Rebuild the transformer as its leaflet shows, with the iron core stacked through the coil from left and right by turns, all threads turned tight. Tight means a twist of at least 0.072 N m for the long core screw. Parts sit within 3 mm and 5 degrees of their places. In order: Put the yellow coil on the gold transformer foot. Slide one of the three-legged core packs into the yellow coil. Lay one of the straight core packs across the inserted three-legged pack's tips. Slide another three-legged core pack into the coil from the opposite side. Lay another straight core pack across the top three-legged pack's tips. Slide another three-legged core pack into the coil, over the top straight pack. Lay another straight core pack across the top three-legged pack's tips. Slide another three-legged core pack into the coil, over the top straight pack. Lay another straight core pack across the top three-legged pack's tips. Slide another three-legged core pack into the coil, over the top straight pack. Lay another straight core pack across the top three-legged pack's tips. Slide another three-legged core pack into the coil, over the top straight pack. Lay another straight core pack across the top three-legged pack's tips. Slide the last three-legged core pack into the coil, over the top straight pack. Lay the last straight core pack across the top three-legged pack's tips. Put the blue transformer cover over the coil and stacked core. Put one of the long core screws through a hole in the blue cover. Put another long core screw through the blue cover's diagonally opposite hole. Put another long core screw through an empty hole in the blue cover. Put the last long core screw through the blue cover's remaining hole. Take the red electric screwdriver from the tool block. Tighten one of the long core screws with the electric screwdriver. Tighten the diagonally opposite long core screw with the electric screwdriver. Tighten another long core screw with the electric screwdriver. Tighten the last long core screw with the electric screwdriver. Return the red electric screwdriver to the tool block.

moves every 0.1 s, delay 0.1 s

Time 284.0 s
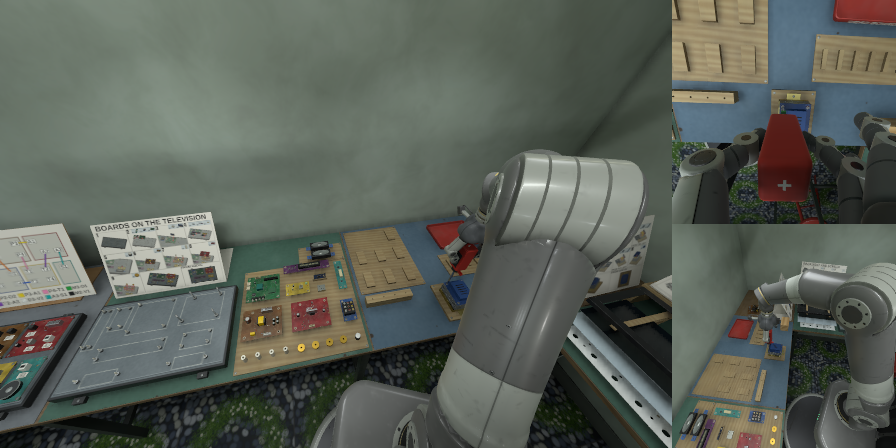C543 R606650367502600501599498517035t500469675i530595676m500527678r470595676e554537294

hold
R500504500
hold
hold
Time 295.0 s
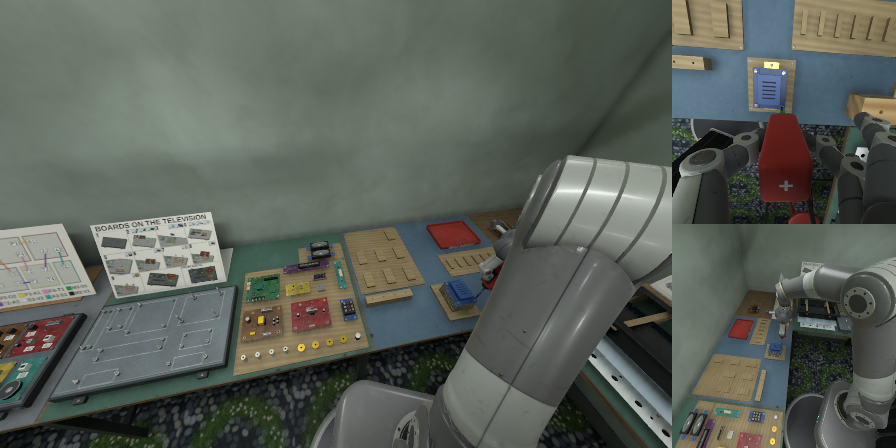C543 R625650351502600501598498519035t500469675i530595676m500527678r470595676e560536290

hold
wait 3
R500503499500501500500
R500501499500499500500
R500501499500498500500
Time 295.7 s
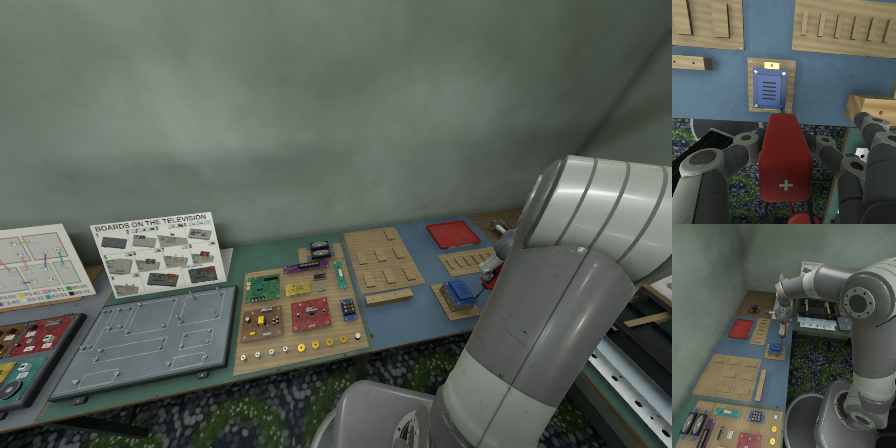C543 R625650351502600501598498521035t500469675i530595676m500527678r470595676e560536289

R500499499500498500500
R500493499
R501485500
R507480502
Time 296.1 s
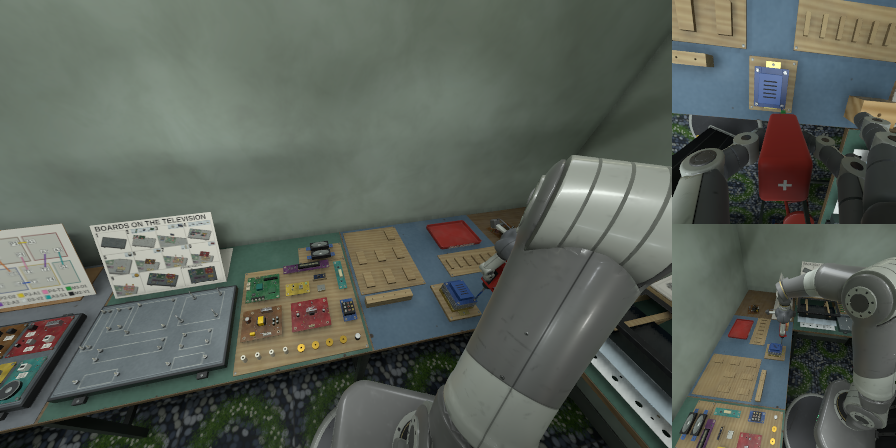C543 R625647351502600501597498523035t500469675i530595676m500527678r470595676e560535288

R516481503t500524492m500463483
R525487505
R530493506500501500500
R532497506
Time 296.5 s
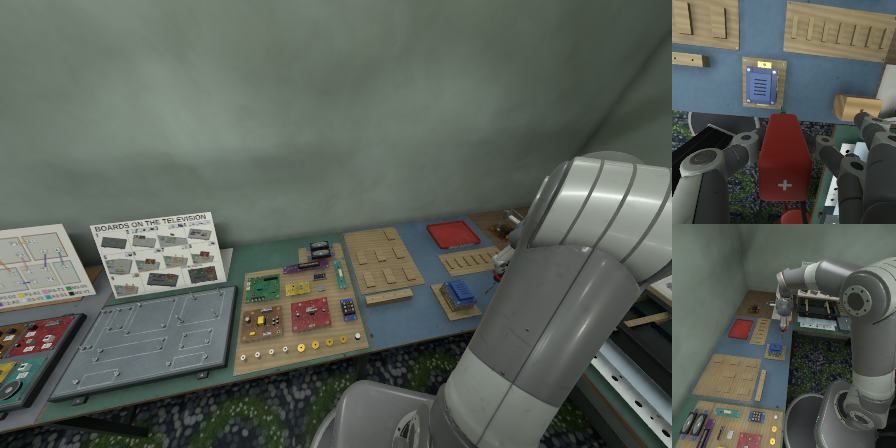C543 R635641353502600501598498522035t500469675i530595676m500527678r470595676e564538291

R533498506500501500500
R540498508
R549498510500501500500
R553498510
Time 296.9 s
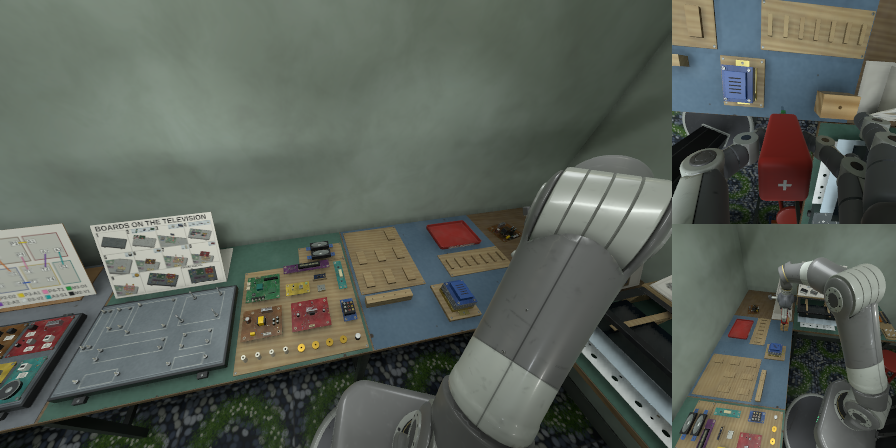C543 R653641356502600500598498521035t500469675i530595676m500527678r470595676e576546299

R553498510501501499500
R545498508501501499500
R537499507
R533500507501501499500
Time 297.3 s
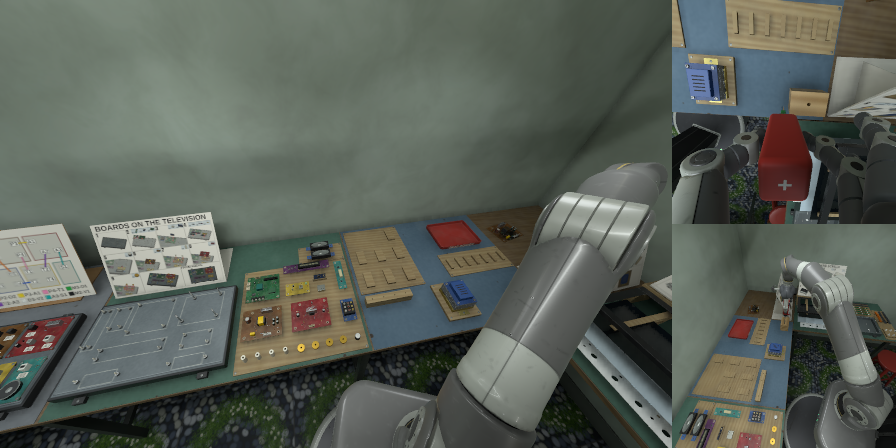C543 R674641360501600500598499520035t500469675i530595676m500527678r470595676e591561306

R532501507
R529504506
R525509505
R515511503
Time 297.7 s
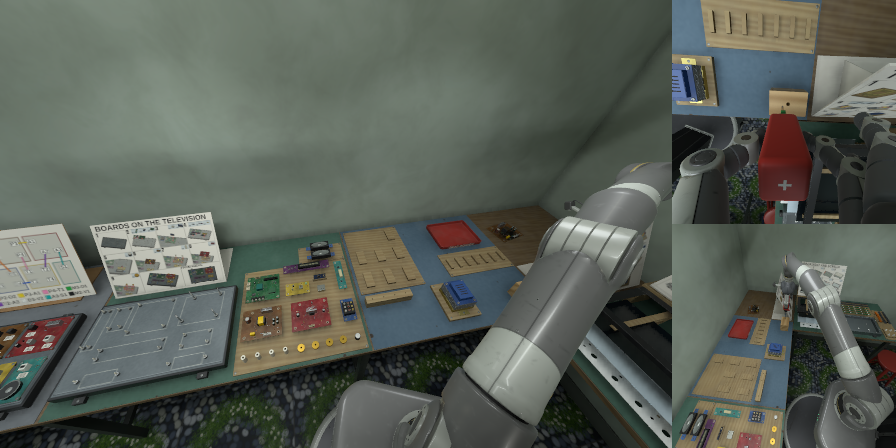C543 R687643363502600501598498519035t500469675i530595676m500527678r470595676e603576308

R505510501
R499505500
hold
hold
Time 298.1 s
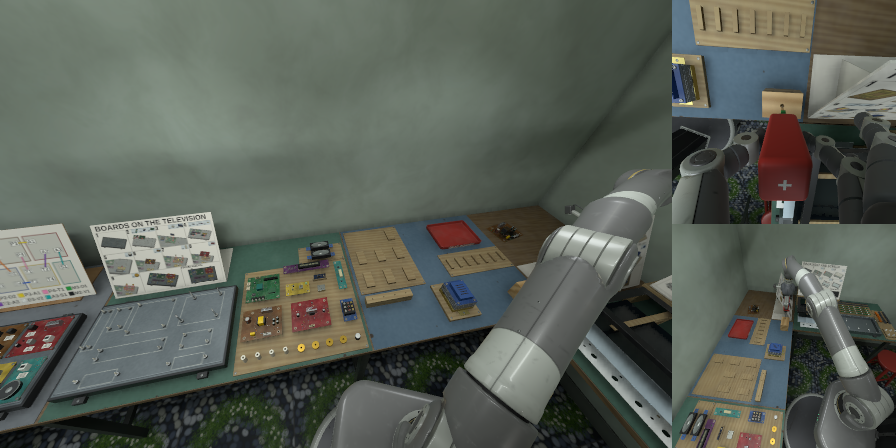C543 R688646363502600501598498519035t500469675i530595676m500527678r470595676e604577308

R500504500500501500500
R500509499
R500510499
R500508499
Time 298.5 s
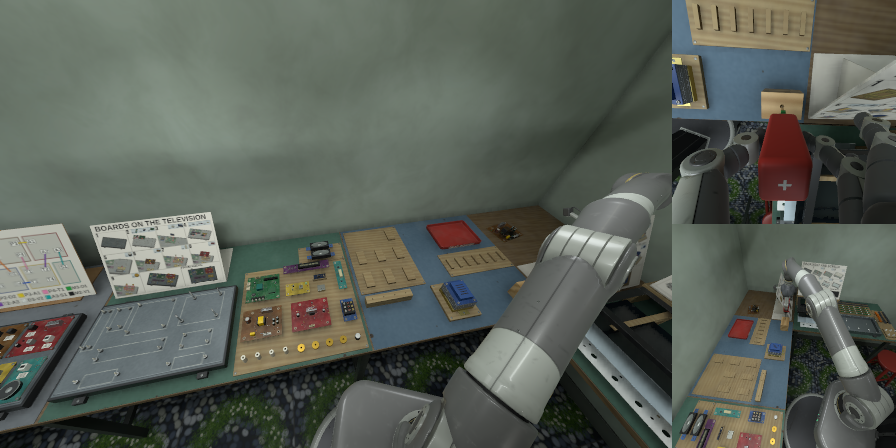C543 R688650363502600501598498518035t500469675i530595676m500527678r470595676e604577308

hold
hold
hold
R499499500
R499501500
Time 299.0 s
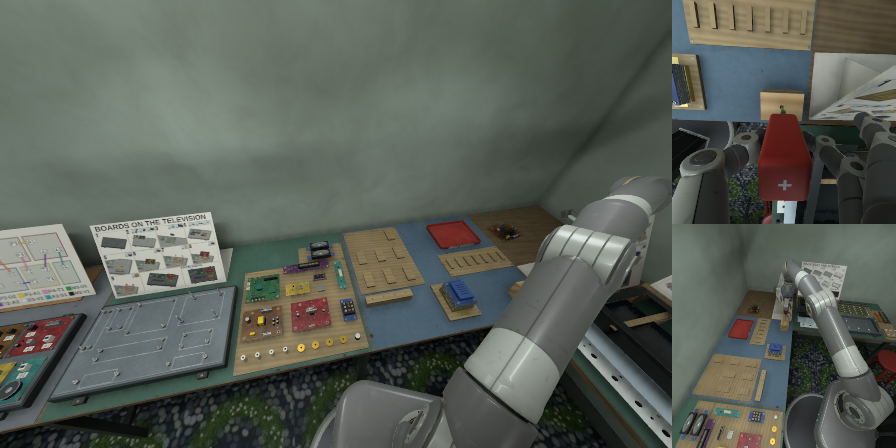C543 R688651363502600501598498518035t500469675i530595676m500527678r470595676e604577308

R500507500
R500516500
R500524500
R500527500
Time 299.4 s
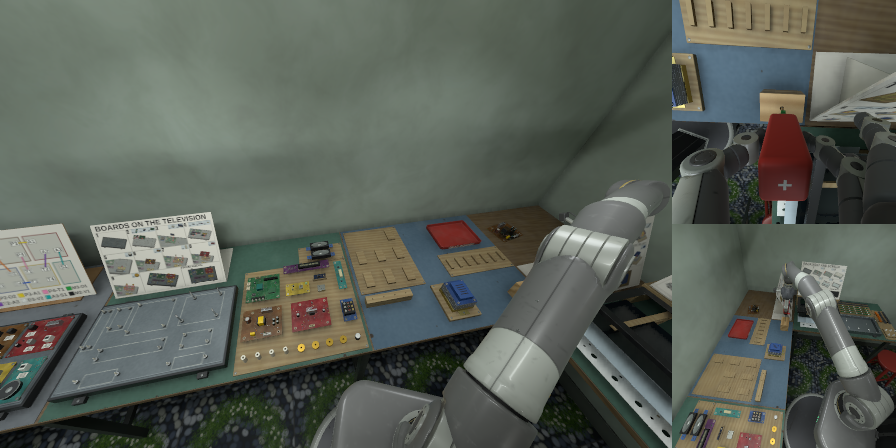C543 R688657363502600501598498518035t500469675i530595676m500527678r470595676e604579309

R500522500
R499513500
R499505500
hold
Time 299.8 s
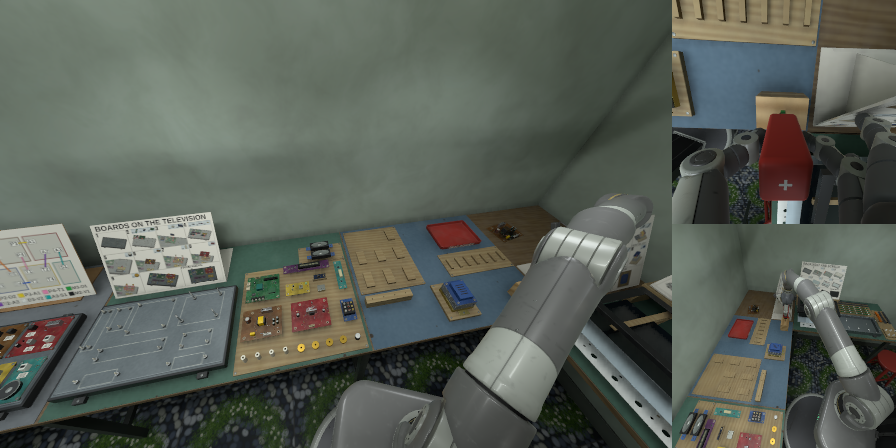C543 R688665363502600501598498518035t500469675i530597675m500527678r470595676e604580310

hold
hold
R500502500t500512497i500499501m500481494
Rt500501500i500500501m500499500
Rt500499500i500499500m500501500
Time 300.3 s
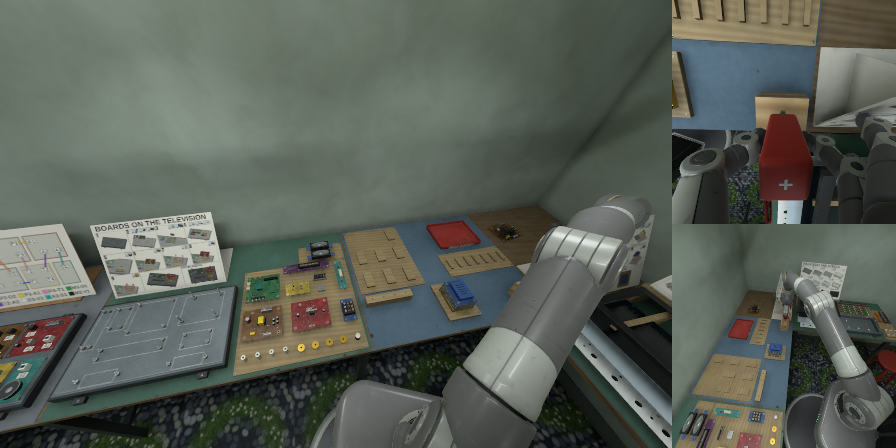C543 R689665363503600501598497517036t500468676i530597675m500528678r470595676e604580310

Rt500497500i500500499m500502500
Rt500496499i500500499m500503499
Rt500492500i500506497m500508500r500509496
Rt500490500i500515492m500511500r500517491
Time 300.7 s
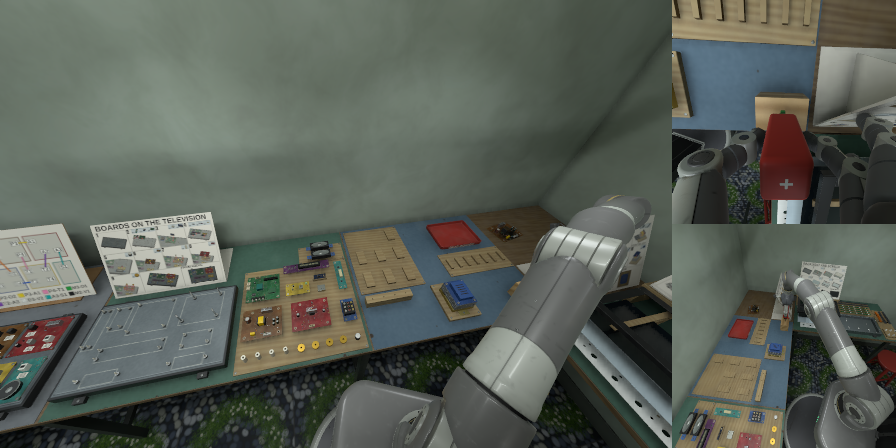C543 R689665363502600501598497518043t500465675i530597674m500531678r470595676e604580310

Rt500493500i500518489r500520488
Rt500496500i500523484r500518487
Ri500515489r500512490
Ri500507494r500508493
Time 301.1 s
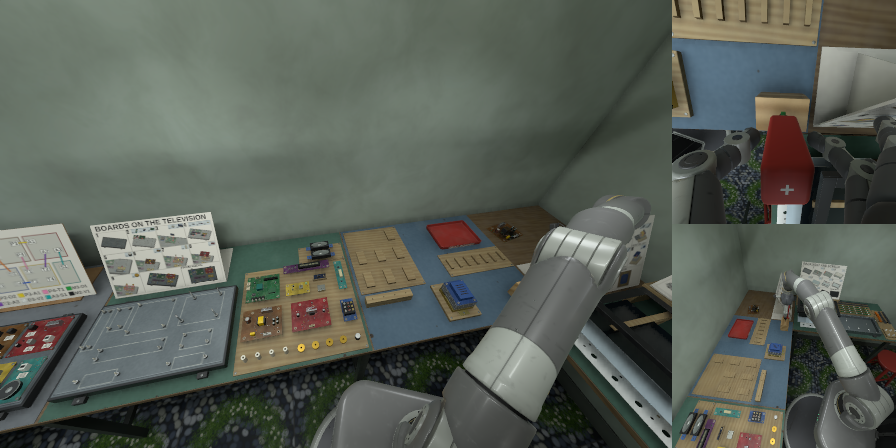C543 R688665363502600501598498518061t500457676i530621660m500541678r470618663e605580310

Ri500501499r500505496
hold
hold
R499493500t500493500m500507500
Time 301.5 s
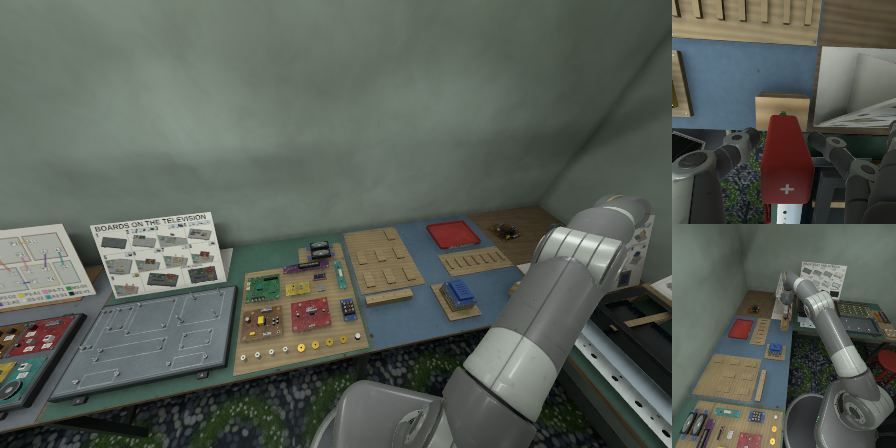C543 R688665363502600501598498518061t500457676i530624657m500541678r470625657e605580310

R499485500
R499476500
R499470500
R499461500
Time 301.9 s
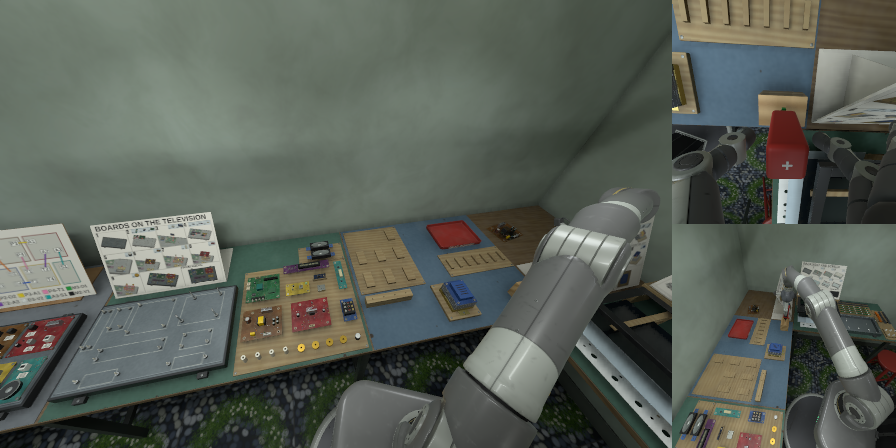C543 R688656363502600501598498518074t500451676i530624657m500548678r470624657e604577309

R499455499
R499459499
R499467499
R499478500
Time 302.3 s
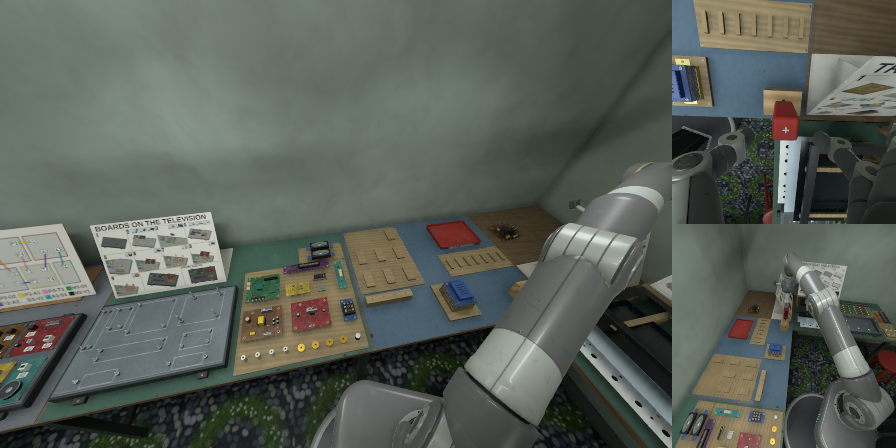C543 R688638362502600501598497518074t500450676i530624657m500548678r470624657e604575307

R499486500
R500494500
hold
hold
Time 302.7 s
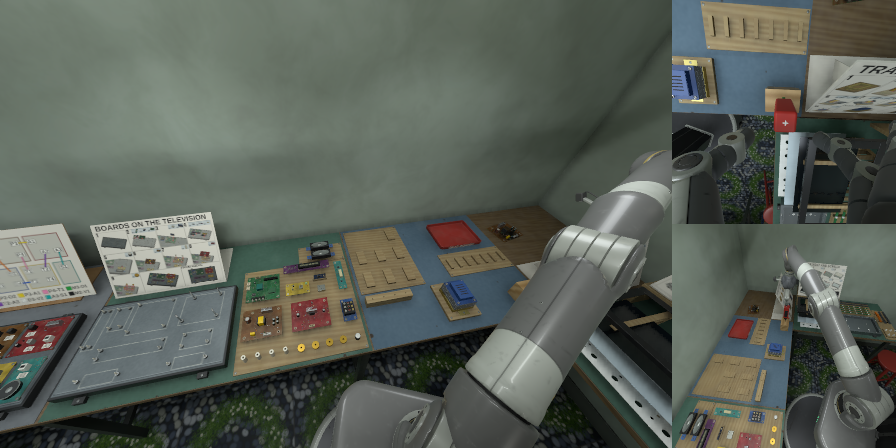C543 R688634362502600501598498518074t500450676i530624657m500548678r470624657e605576307

hold
hold
hold
hold
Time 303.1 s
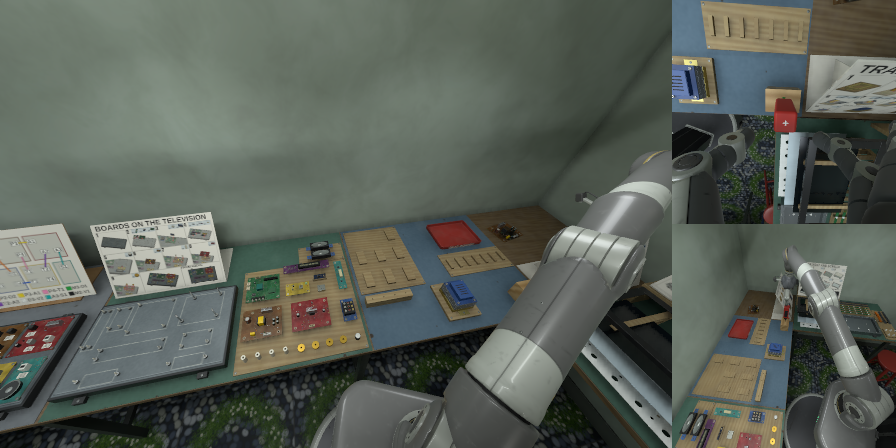C543 R688634362502600501598498518074t500450676i530624657m500548678r470624657e605577307

hold
hold
hold
hold
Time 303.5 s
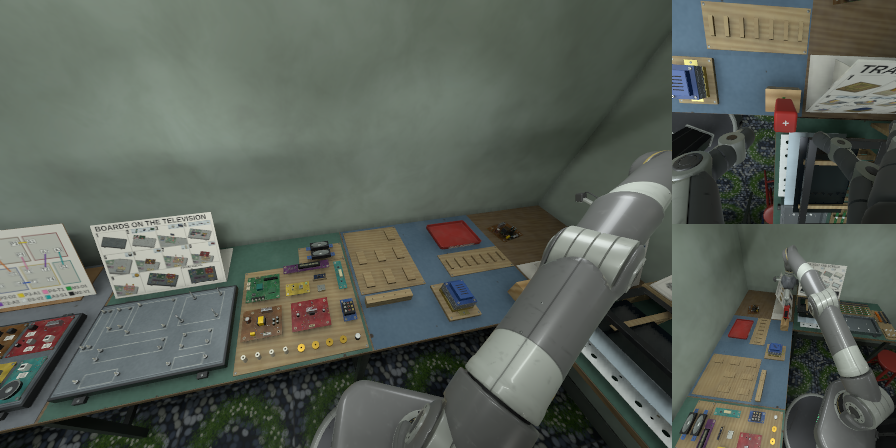C543 R688634362502600501598498518074t500450676i530624657m500548678r470624657e605577307

done
